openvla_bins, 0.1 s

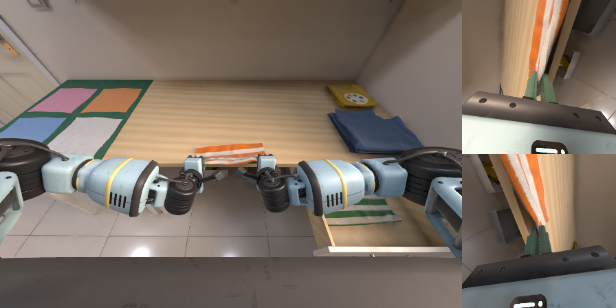R 109 24 585, 0 -36 93, 1 -93 -36, 4. L -104 31 580, 10 -35 93, 0 94 35, 9. Base. Head 0 52. Camera 1302, 0 -62 -78

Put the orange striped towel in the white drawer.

128 125 122 120 128 128 15 128 124 122 119 128 128 14 128 128 128 128 128
